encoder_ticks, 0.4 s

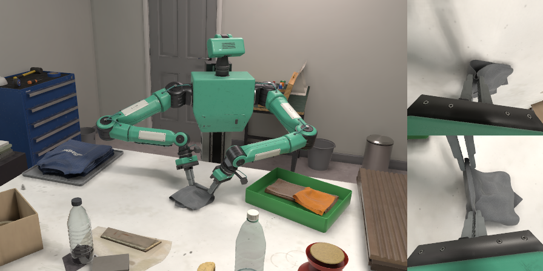R joints 59 59 -82 135 -137 70 30, 465 -189 858, 42 20 -88, 72 -67 19, 3. L joints 74 15 -89 87 -85 64 -69, 546 -104 859, -18 -46 -87, 72 -66 19, 11. Torso joints 619. Base. Camera 2039 -301 1687, -93 10 -35, 10 100 2
2719,2719,1115,3583,493,2848,2391,3,2890,2221,1041,3033,1084,2782,1263,11,619,0,0,2048

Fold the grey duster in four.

2704,2687,1082,3603,421,2885,2441,0,2872,2259,1030,3087,1056,2752,1275,6,619,0,0,2048
